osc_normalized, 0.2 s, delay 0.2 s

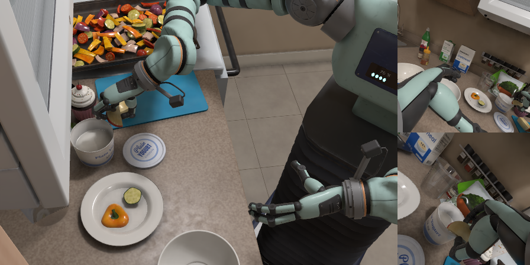R 429 -473 93, 22 -17 -96, 77 -58 28, 18, tips 13 16 90, 14 56 92, 5 37 58. L 419 -97 193, -11 -93 -36, -99 12 0, 81, tips 13 21 97, 18 -99 98, 3 -100 99. Camera 815 -10 822, -52 -32 -80, -59 81 5

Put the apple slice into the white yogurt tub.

[0.123, -0.054, 0.002, -0.022, -0.041, -0.004, 0.61, 0.000, 0.000, 0.000, 0.000, 0.000, 0.000, 0.000, 0.000, 0.000, 0.000, 0.000, 0.000, 0.000, 0.000, 0.000, -1.00, 0.000, 0.000, 0.000, 0.000, 0.000, 0.000, 0.000, 0.000, 0.000]
